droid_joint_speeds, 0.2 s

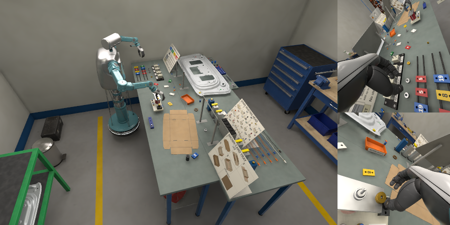R joints 52 82 -59 97 55 -53 51, 478 -524 144, -1 0 -100, 91 -41 -1, 40, tips 14 21 124, 24 76 125, 6 76 125. L joints 93 86 -88 115 107 -57 -27, 409 335 243, 0 -1 -100, -62 78 -1, 28, tips 15 -25 125, 24 -68 126, 6 -68 125. Torso joints 381. Base. Camera 167 -2106 1466, 18 70 -69, 97 -25 0

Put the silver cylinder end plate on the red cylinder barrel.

[-0.04, 0.10, -0.01, 0.06, 0.03, 0.07, 0.02, 0.50, -0.001, -0.006, 0.000, 0.000, 0.000, 0.000, 0.000, 0.000, 0.000, 0.00, -0.01, 0.00, 0.01, -0.01, 0.00, 0.02, 0.72, 0.000, 0.000, 0.000, 0.000, 0.000, 0.000, 0.000, 0.000, 0.000, 0.000, 0.000, 0.000, 0.00]
